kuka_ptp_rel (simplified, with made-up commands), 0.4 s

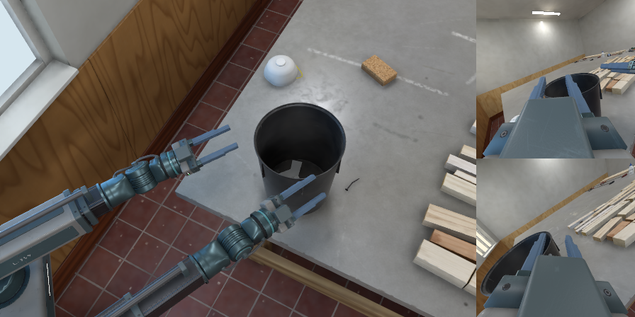R joints -20 93 128 0 -3 33, 859 123 294, 94 34 -5, 26 -80 -54, 40. L joints 15 2 22 -48 14 37, 695 296 344, 98 7 16, 11 -97 -20, 40. Torso joints 668. Camera 605 -384 1375, 8 51 -86, 96 -27 -8

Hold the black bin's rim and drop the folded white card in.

R: PTP_REL {A1 0.56, A2 -8.4, A3 -8.5, A4 8.77, A5 -0.04, A6 -8.79}
L: PTP_REL {A1 -0.01, A2 -0.4, A3 -0.7, A4 0.19, A5 0.04, A6 -0.18}
